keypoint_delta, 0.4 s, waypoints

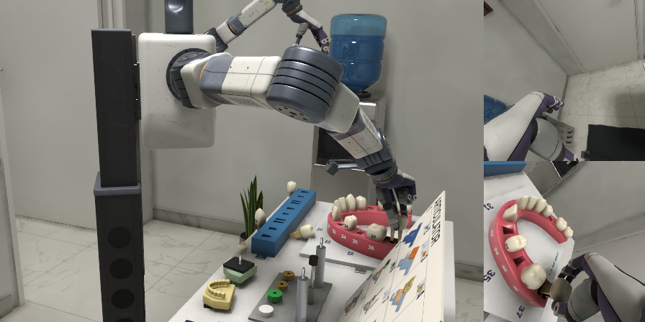R 368 424 1034, 32 94 -15, 47 -2 88, 35, tips 15 20 124, 24 70 126, 6 71 125, -10 43 56, -22 41 51. L 234 79 1694, 0 100 0, -98 0 -21, 96, tips 15 12 123, 21 -106 124, 4 -106 125, -13 -107 122, -28 -104 102. Base. Camera 534, 1 27 96, 100 -2 0

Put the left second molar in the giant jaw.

R501509500505501512491502487t501509498i499495499m500496499r499500500l501499501 L500500500 B500500500
